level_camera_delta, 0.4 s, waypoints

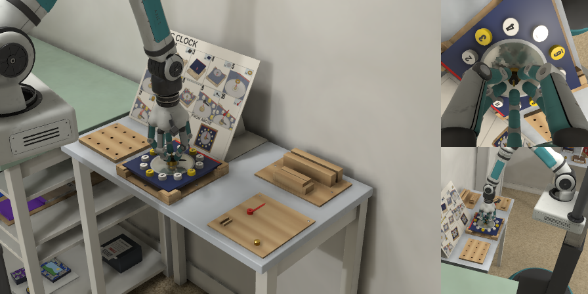R -143 858 1479, 0 100 0, -74 0 67, 26, tips 0 -21 146, 20 -6 146, 12 17 146, -12 17 146, -20 -6 146. Base. Camera 923, -1 49 87, 100 1 0

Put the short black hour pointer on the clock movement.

R500504500500434500501t500500500i500500500m500500500r500500500l499500500 B500500500
